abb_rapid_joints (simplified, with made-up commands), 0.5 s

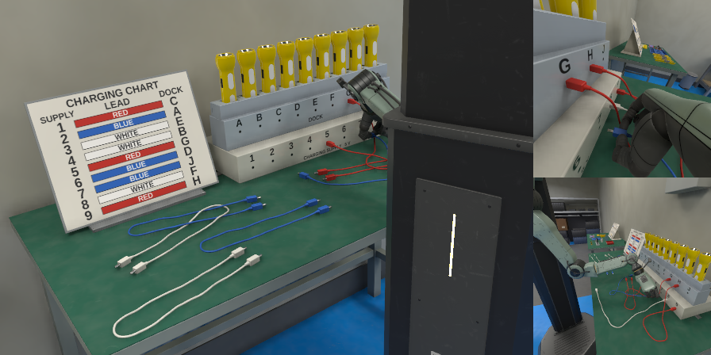R joints -63 20 85 -34 -78 89, 462 528 28, 13 40 -91, 95 -32 -1, 0, tips 22 41 128, 26 67 131, 8 54 76, -14 51 68. Torso joints 632. Base. Camera -892 -285 599, 67 62 -40, 66 -75 -7
MoveAbsJ [-63.4,19.9,85.2,-33.9,-77.8,89.5], v10, fine, tool0;
g_MoveTo 0.3;
Set_thumb [21.8,41.3,128.1];
Set_index [25.7,67.5,131.5];
Set_middle [7.9,53.9,76.0];
Set_ring [-13.8,51.3,67.5];
Set_torso [632.0];
Set_base [0.0,0.0,0.0];

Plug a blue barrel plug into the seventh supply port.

MoveAbsJ [-63.7,21.1,82.6,-34.6,-76.8,90.9], v30, fine, tool0;
g_MoveTo 0.0;
Set_thumb [23.7,53.3,123.2];
Set_index [27.6,54.5,124.5];
Set_middle [7.9,54.9,74.0];
Set_ring [-13.8,52.3,65.5];
